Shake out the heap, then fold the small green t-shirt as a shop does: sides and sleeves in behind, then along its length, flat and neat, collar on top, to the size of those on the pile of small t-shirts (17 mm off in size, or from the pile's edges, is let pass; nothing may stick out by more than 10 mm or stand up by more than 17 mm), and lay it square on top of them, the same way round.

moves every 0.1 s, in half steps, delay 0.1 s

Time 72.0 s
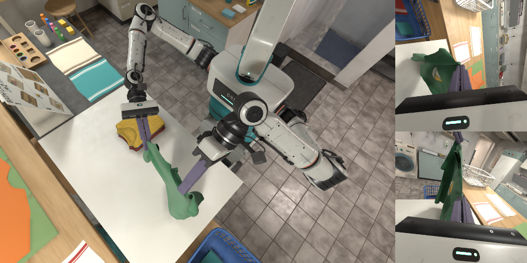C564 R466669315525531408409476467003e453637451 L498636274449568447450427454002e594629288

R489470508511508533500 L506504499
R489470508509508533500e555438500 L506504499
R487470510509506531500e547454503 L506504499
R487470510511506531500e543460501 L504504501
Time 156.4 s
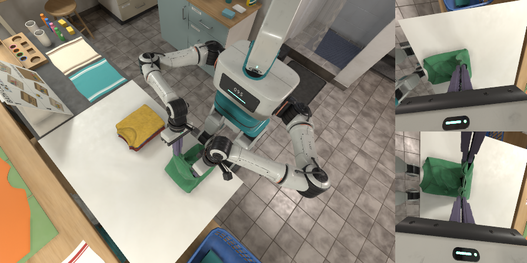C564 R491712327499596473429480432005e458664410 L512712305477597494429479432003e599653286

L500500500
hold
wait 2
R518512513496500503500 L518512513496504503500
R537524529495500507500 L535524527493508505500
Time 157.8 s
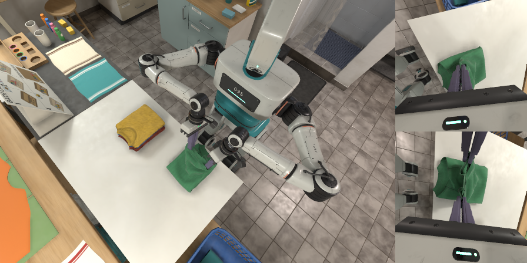C564 R507726340491594466431470434005e457670413 L527726318470594487425468442003e609658283

R519534519 L519534517498504500500e499544494
R519532515498500502500 L517532518498504500500e500572490
R512520510 L511520508e497558496
L502506502e496520501
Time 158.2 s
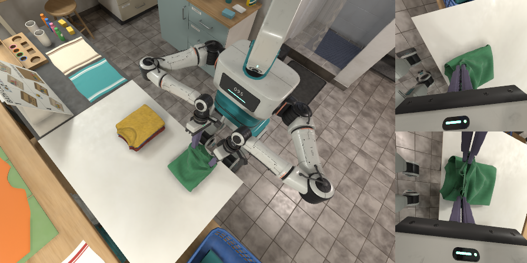C564 R511734344490593465431468435005e457674412 L532734322469594486423466445003e609667282

hold
hold
hold
hold
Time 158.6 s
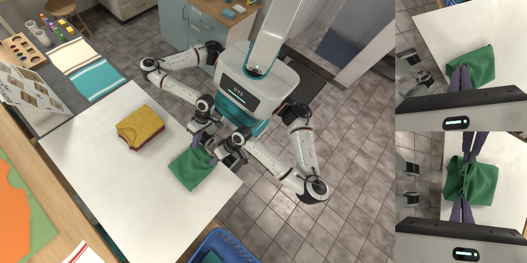C564 R512735345490593465431468435005e457674412 L532735322469594485423466445003e609670282

hold
R498500498
hold
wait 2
R505506503 L505506503498504500500
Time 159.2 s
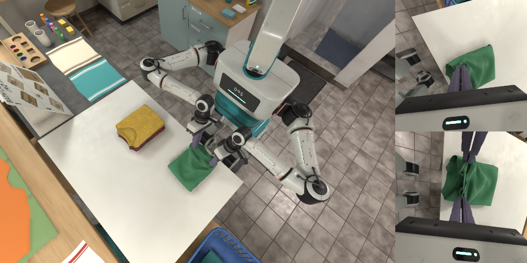C564 R511735345490593465431468435005e457674412 L532735322469594486423466445003e609670282

R507512507 L507514507496510499500
R507516507 L507516507496512499500
R507516507 L507514507496510499500
R509516509 L507514507496510499500
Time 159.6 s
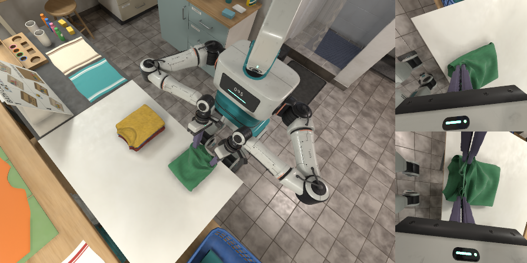C564 R512737346490593465431468435005e457675412 L533737324469594485420466451003e609671282

R509514507 L507514507498510498500
R505508503 L505508505
hold
hold
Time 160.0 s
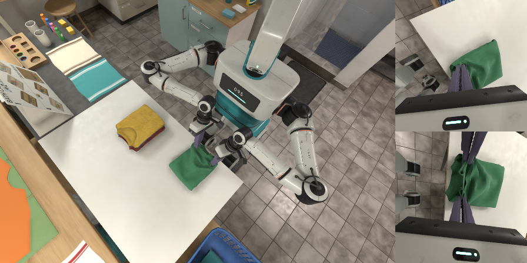C564 R514740347490593465431468435005e457677411 L535739325468594485417465456003e609672282

hold
R500498500500500500510 L500500500500500500510
R500498502500500500516 L502498500500500500517
R500498502 L502498502
R502498502
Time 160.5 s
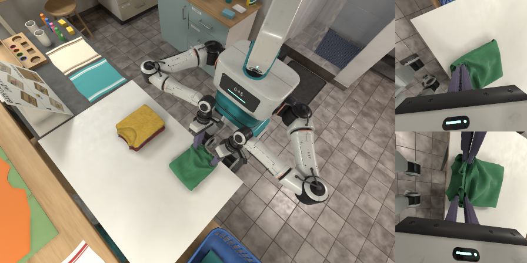C564 R514739347490593465431468435021e457677411 L535739325469594486417465456003e609672282

hold
R502498500 L500498502
R503494504504500497500 L505494503502502498500
R507488507505500495500 L507488507503504495500
